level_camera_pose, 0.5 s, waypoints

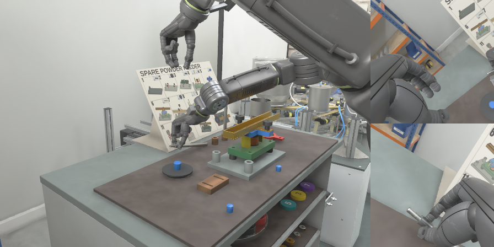R -24 348 924, -18 98 -11, -69 -5 72, 2, tips 13 29 104, 13 48 105, 6 38 52, -9 35 47, -18 35 42. L -12 76 746, 0 100 0, 75 0 -66, 25, tips 13 -21 105, 20 -58 105, 5 -58 105, -8 -34 56, -18 -33 50. Base. Camera 397, 0 29 96, 100 0 0
R494587481482598489431495572002t500500500i500500500m500500500r500500500l500500500 L497519436500600500575500434025t500500500i500500500m500500500r500500500l500500500 B500500500

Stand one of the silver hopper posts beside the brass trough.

R495584482483598490431496572000t501509498i501491497m500499501 Lt500501500i501500501
